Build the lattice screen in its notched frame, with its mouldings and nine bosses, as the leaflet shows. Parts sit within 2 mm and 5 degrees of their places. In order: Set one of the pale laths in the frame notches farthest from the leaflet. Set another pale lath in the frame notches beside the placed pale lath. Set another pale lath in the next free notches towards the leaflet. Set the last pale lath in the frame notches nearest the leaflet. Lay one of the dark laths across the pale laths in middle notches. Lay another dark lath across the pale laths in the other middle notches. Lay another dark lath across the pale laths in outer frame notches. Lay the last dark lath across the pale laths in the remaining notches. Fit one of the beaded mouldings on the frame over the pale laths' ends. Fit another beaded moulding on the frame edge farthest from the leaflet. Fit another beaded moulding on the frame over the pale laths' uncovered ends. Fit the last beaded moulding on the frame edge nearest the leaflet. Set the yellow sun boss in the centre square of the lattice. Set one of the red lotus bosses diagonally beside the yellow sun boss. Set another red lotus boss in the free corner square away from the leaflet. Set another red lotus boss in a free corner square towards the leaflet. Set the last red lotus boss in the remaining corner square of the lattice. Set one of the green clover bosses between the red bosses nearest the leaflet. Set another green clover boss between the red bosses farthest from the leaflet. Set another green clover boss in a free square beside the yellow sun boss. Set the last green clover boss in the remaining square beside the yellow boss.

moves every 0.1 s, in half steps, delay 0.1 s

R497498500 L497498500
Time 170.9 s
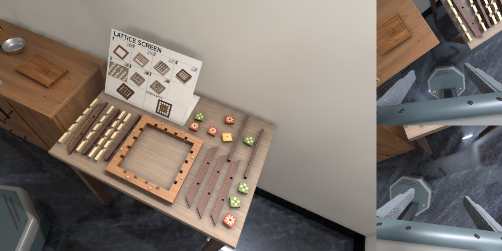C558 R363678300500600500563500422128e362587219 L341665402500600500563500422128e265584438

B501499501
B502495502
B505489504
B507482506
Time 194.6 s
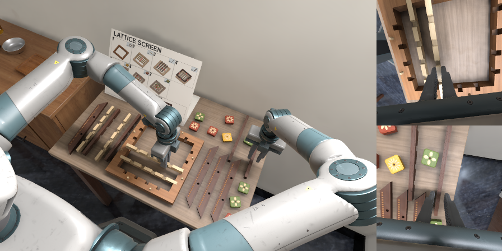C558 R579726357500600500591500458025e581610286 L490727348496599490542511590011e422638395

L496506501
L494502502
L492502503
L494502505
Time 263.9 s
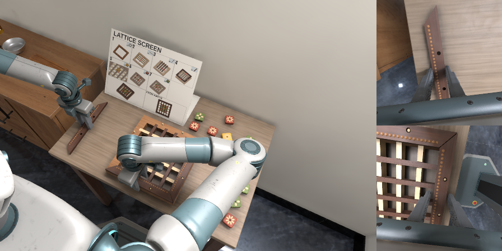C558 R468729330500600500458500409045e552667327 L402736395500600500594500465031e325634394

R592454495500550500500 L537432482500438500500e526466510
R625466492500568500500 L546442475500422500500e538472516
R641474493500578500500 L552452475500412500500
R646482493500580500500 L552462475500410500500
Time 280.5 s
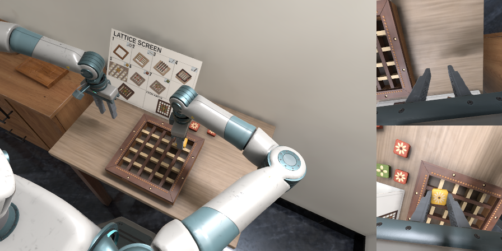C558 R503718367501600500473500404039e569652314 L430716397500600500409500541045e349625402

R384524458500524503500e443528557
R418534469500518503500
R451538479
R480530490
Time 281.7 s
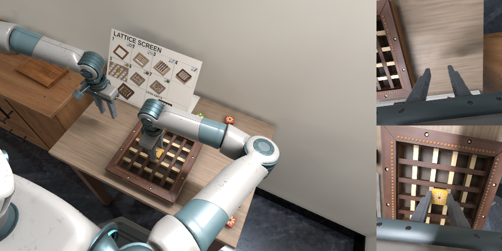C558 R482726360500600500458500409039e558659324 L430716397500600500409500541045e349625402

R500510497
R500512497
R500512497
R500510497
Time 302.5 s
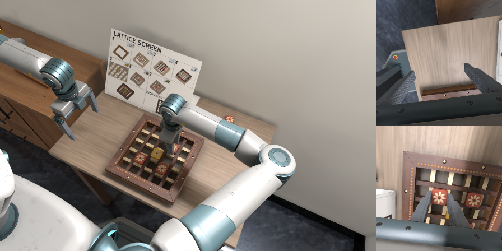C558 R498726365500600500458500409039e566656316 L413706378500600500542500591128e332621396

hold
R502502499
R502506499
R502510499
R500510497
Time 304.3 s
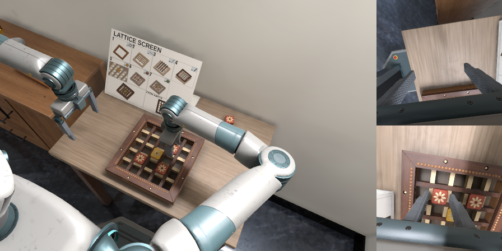C558 R498727366499600500459500409053e567657315 L413706378500600500542500591128e332621396

R611468571500482500500
R622478580500480500500
R628486584502480499500
R629490582502478499500
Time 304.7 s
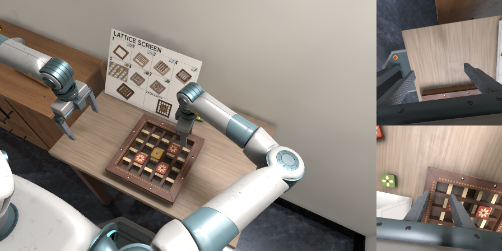C558 R513721376499600500466499406053e570652312 L413706378500600500542500591128e332621396

R628494584502478499500
R629498585502478499500
R629502585502478499500
R628508584502478499500
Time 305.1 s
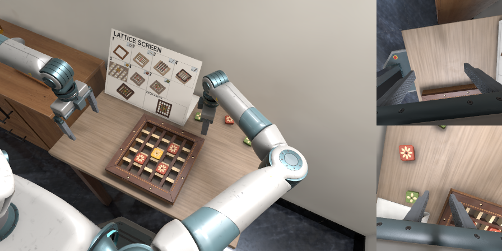C558 R533720389499600499478499403053e570650313 L413706377500600500542500591128e332621396

R622514580503480498500
R610518574503482498500
R587524557503486498500
R561526539502490496500
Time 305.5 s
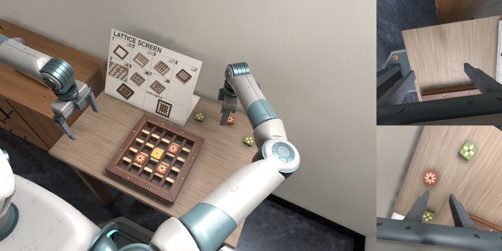C558 R552722402499600499489499401053e565650318 L413706378500600500542500591128e332621396

R534520522
hold
R504502502502498499500
hold
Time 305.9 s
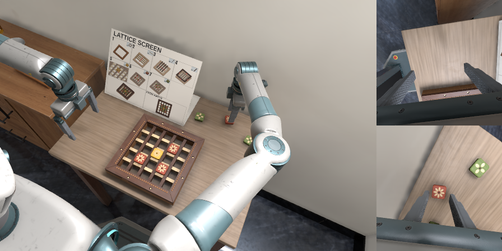C558 R560726408500600500493500400053e562651322 L413706378500600500542500591128e332621396

hold
hold
R500520497
R500542497
R500554497
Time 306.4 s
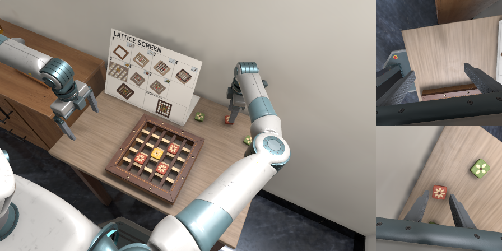C558 R560726408500600500494500400053e562651322 L413706378500600500542500591128e332621396

R499548498
R500530497
hold
R500504497
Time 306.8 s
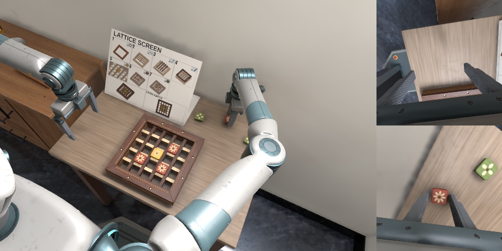C558 R560734408500600500493500400053e560655323 L413706378500600500542500591128e332621396

R500500497500500500460
R499500498500500500460
R499498498500500500460
R499498498500500500490
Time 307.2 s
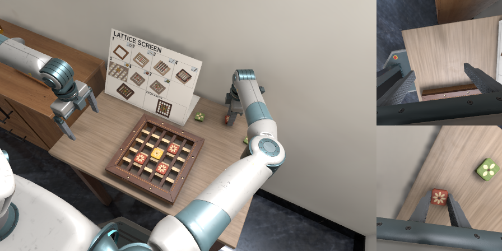C558 R561735408500600500494500400039e560656323 L413706377500600500542500591128e332621396

R500498497500500500490
R500498497500500500490
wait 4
R494476495
R484454492500502500500
R453434481500506500500
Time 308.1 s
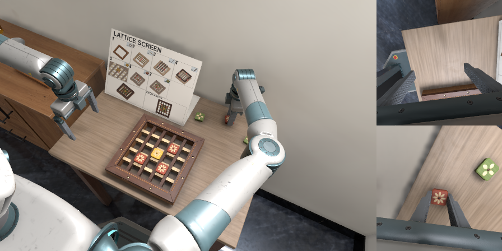C558 R560734408500600500493500400039e560655323 L413706378500600500542500591128e332621396

R422430467500510500500
R390438456500514500500
R375450450500516500500
R367462446498516501500
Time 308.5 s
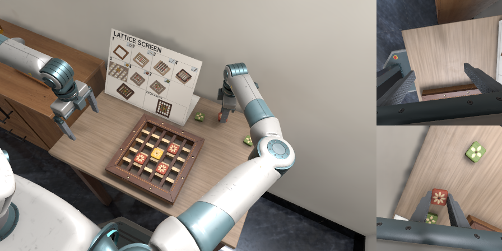C558 R549724403501600501488501401039e564651320 L413706377500600500542500591128e332621396

R362470445498516501500
R360478443500518503500
R360482443500518503500e488500514
R360486443500518503500e481500522
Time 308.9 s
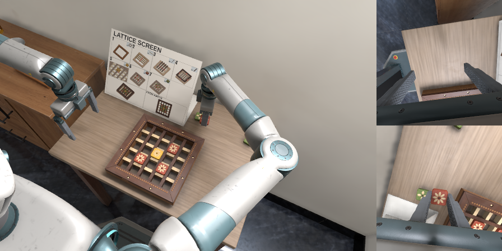C558 R527719395501600501479501402039e565650318 L413706378500600500542500591128e332621396

R360490443498518501500
R359496445498518501500
R359500445498516501500
R360504443498516501500
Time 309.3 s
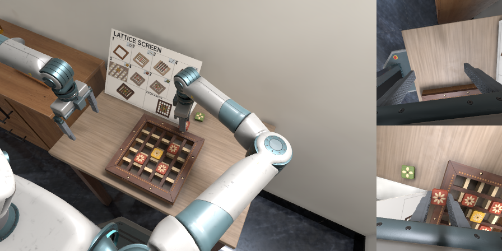C558 R506718387501600501470501405039e562649322 L413706378500600500542500591128e332621396

R363510444498516501500
R371518448498516501500
R386526454500514503500
R419534467501510502500
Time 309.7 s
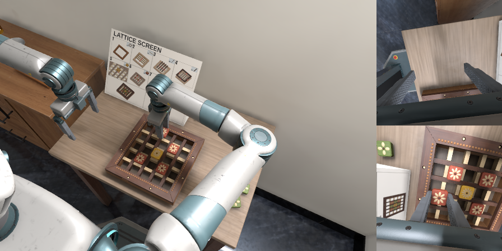C558 R484720379501600500461500408039e555652329 L413706378500600500542500591128e332621396

R453538478501506502500
R480530487
hold
R498506497
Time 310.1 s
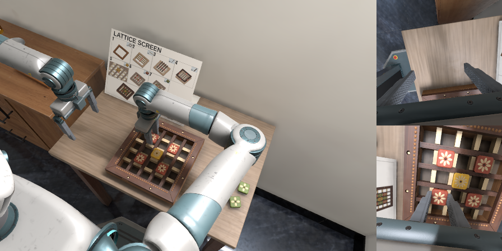C558 R476725376500600500458500409039e550657332 L413706378500600500542500591128e332621396

hold
hold
hold
R500502497
R500506497
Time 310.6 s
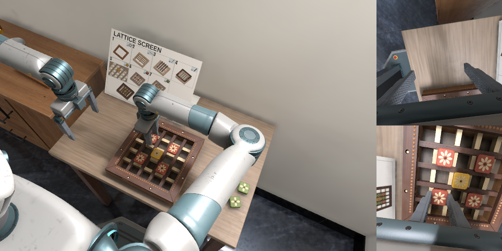C558 R476726376500600500458500409039e549658332 L413706378500600500542500591128e332621396

R500510497
R502512499
R502512499
R502510499
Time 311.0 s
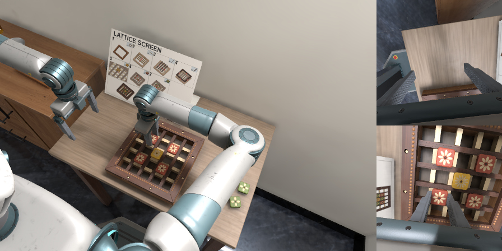C558 R476727376500600500458500409039e549658332 L413706378500600500542500591128e332621396

R500508497
R500506497500500500514
hold
hold
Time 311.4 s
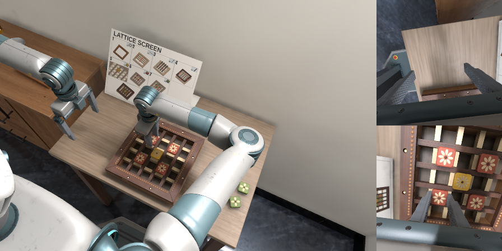C558 R476729376500600500458500409050e549659332 L413706378500600500542500591128e332621396

hold
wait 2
R506478498
R516460498
R548450503501498502500
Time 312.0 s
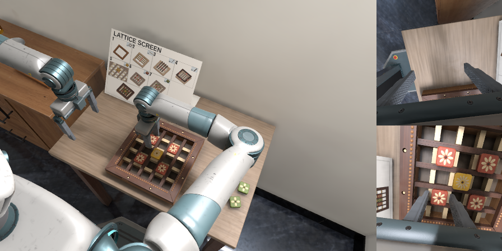C558 R476729376500600500458500409053e549660332 L413706378500600500542500591128e332621396

R585454508502496503500
R613466516501494504500
R626476526501492504500
R627484541501490504500
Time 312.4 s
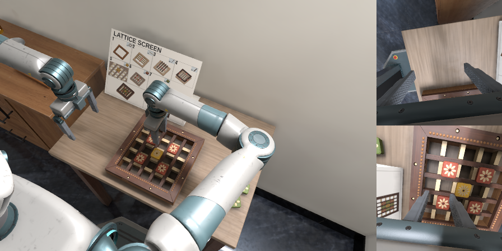C558 R486722377499600501460500408053e556655327 L413706378500600500542500591128e332621396

R624490553502490503500
R618496568502490503500
R611500579502490503500
R601504591504490505500
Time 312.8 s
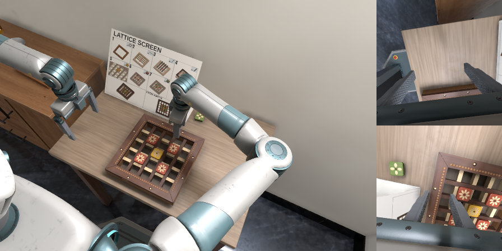C558 R506720385496600501465500406053e564653320 L413706378500600500542500591128e332621396

R589508598504490505500
R574512599502492503500
R559518593502494503500
R543522575503496500500
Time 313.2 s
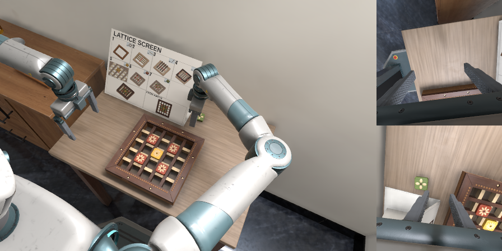C558 R520721400493600501470499405053e562653322 L413706378500600500542500591128e332621396

R526524553503496500500
R513518530
hold
hold
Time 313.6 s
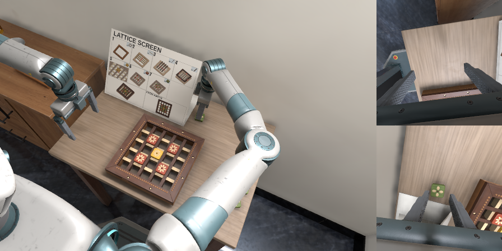C558 R526725410492600502472499404053e556654327 L413706378500600500542500591128e332621396

hold
hold
R500518497
R500536497
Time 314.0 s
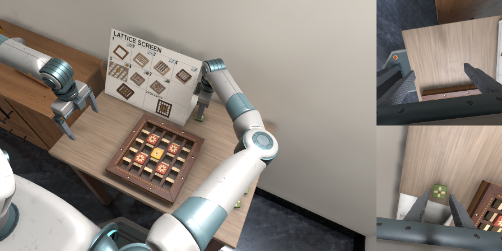C558 R526726411492600502472500404053e556654327 L413706378500600500542500591128e332621396

R500546497
R500542497
R500526497
hold
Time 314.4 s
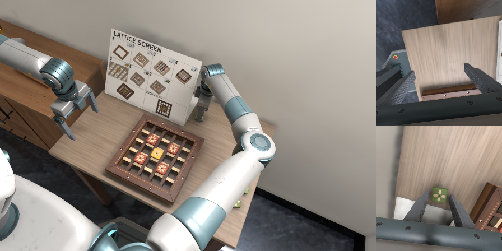C558 R526732411492600502472500404053e555657327 L413706378500600500542500591128e332621396

hold
R500500497502500499460
R500500497502500499460
R500498497500500500461
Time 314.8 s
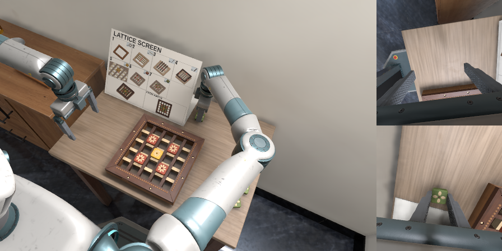C558 R526733411492600502472500404039e555658327 L413706378500600500542500591128e332621396

hold
hold
hold
R499478496
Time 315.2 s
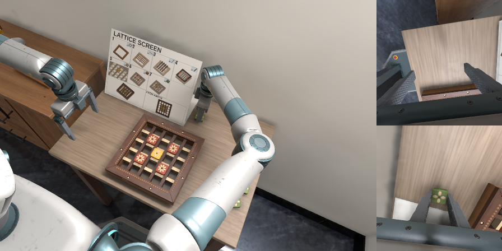C558 R526733411492600502472500404039e555658327 L413706378500600500542500591128e332621396

R499458488500502500500
R492434463
R483426432497504500500
R470432402494506502500
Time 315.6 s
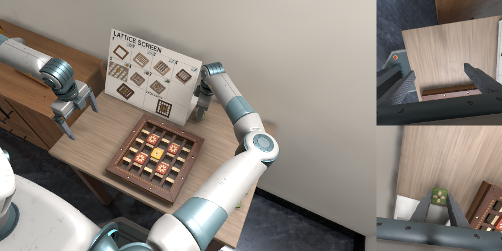C558 R526727408492600502471500404039e557656326 L413706378500600500542500591128e332621396

R459444385492508503500e552476447
R443458380491510505500e543482454
R430470383491510505500
R411480392490510503500
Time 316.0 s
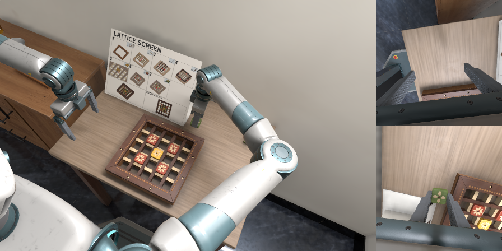C558 R519719392492600500467497406039e566651318 L413706377500600500542500591128e332621396

R399488401490510503500
R385498417491510505500
R379506429491510505500
R383516446491510505500
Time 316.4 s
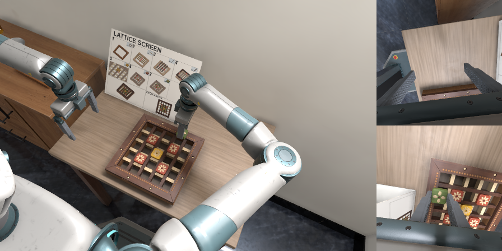C558 R504717377490599496462493408039e567651316 L413706377500600500542500591128e332621396

R394526461492508503500
R426534476
R456536486
R482528493
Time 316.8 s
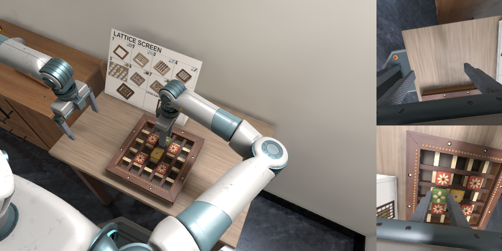C558 R488721371489599493459489410039e562655321 L413706378500600500542500591128e332621396

hold
hold
hold
hold
R500502497
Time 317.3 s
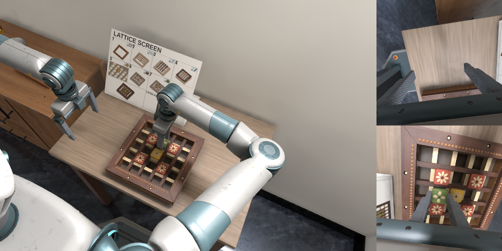C558 R487724371488599493459489410039e561658322 L413706378500600500542500591128e332621396

R500506497500502503500
R500510497
R500510497
R499510498
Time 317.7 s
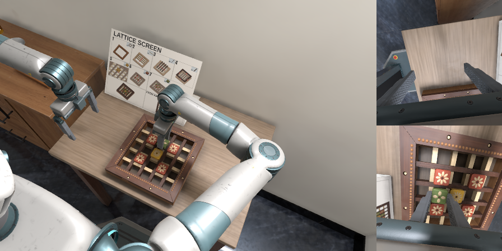C558 R487725371487599493458488410039e561658321 L413706378500600500542500591128e332621396

R499510498
hold
R500504497500500500514
hold
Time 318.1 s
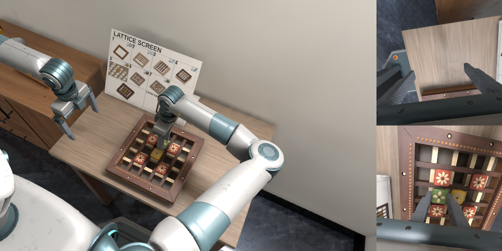C558 R487727371487599493458488410041e561660321 L413706378500600500542500591128e332621396

hold
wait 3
R514482492502498499500
R531468481
R568460463502498496500
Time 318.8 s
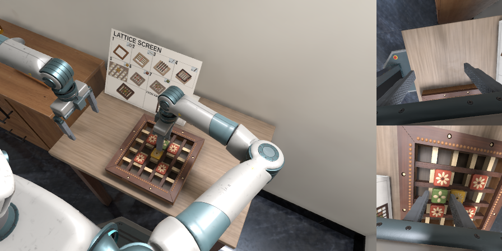C558 R487727371487599493458488410053e561660321 L413706378500600500542500591128e332621396

R598464444502498496500
R624472432504498495500
R635480426504496495500e582474384
R638486424502496493500e577474377
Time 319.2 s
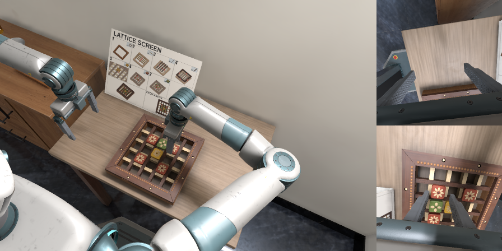C558 R500721364489599494459490409053e570655311 L413706378500600500542500591128e332621396

R638490424502496493500e567472377
R637492425502496493500
R638496427502496493500
R638498424504496492500
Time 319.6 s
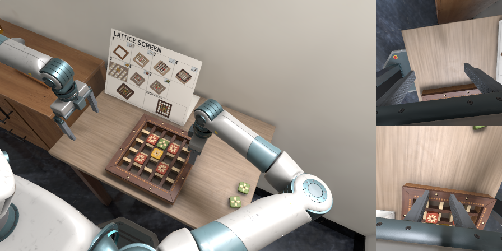C558 R522720353492600496461493408053e582651291 L413706377500600500542500591128e332621396

R638502424504496492500
R638504424504496492500
R637508425502496493500
R630514430502496493500
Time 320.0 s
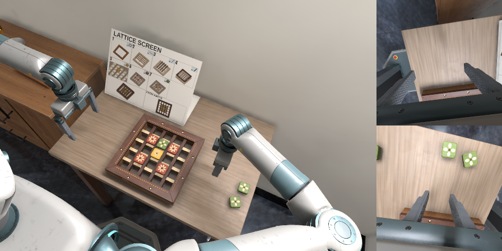C558 R543720341496600498463497407053e589649269 L413706377500600500542500591128e332621396

R618520434
R594524448504498495500
R566526462e501492449
R537520479e500494474
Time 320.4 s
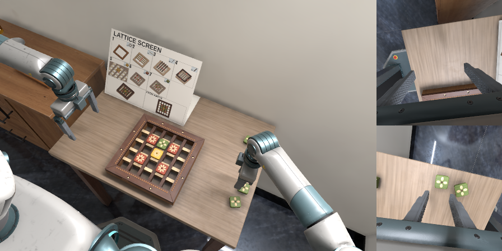C558 R563723331498600499464499407053e591648251 L413706377500600500542500591128e332621396

Re500498493
hold
hold
hold
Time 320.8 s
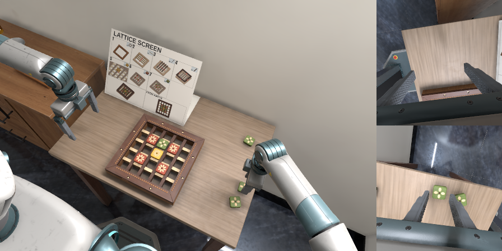C558 R568726329499600500464500407053e591647247 L413705377500600500542500591128e332621396

hold
R499518498
R499536498
R499548498
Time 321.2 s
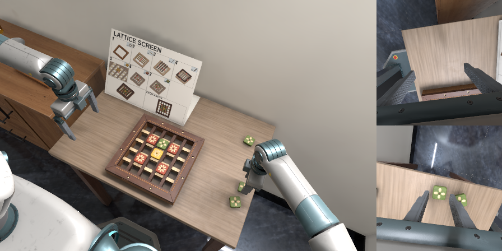C558 R568727329500600500464500407053e591647247 L413706377500600500542500591128e332621396

R498542497
R497528500
hold
hold
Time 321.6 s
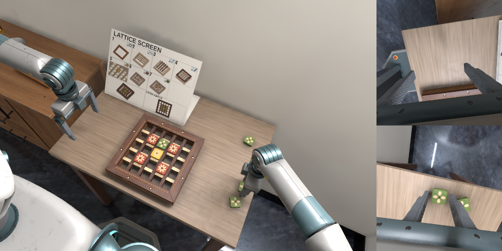C558 R568733329500600500464500407053e591650248 L413706377500600500542500591128e332621396

R499498498500498500460
R499498498500498500460
R499498498500500500460
R499498498500500500490
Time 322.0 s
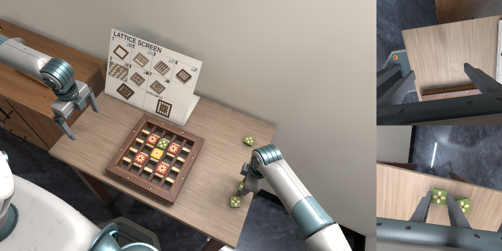C558 R568734329500600500465500406039e591650248 L413706377500600500542500591128e332621396

R497498500500500500490
R499498498500500500490
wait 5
R497498500
R496498501
hold
hold
hold
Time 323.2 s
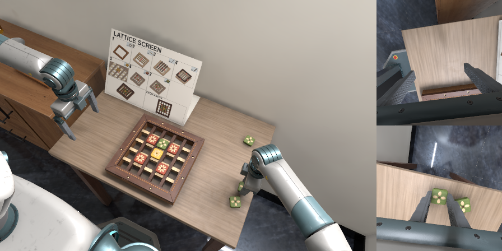C558 R568734329500600500465500406039e591650248 L413706377500600500542500591128e332621396

hold
R492474499
R481452502502500499500
R449432509
R412430517503502498500
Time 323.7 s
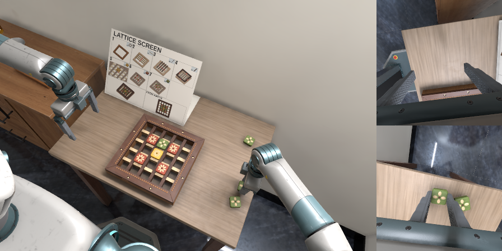C558 R567731329500600500465500406039e591650248 L413706377500600500542500591128e332621396

R380438524503502498500e500492568
R364450529505504496500e498498585
R356462530504504499500e491500603
R354470530504504499500e485506615
